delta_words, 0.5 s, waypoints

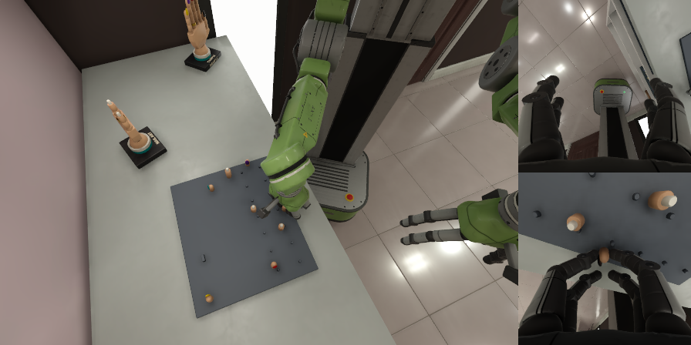R 75 611 243, 12 99 12, -69 0 72, 12, tips 18 -15 147, 18 13 147, -18 13 146, -18 -13 147. L 360 471 107, 0 100 0, -97 0 24, 126, tips 18 74 147, 18 -74 147, -18 -74 147, -18 74 147. Base. Camera 638, -1 87 48, 100 1 0

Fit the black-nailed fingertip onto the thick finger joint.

R left 5 up 21 away 3 tipaway 1 cw 6 tipleft 1 close 1t500501499i500498499m500495499r500505499 L right 0 tipaway 0 B500500500
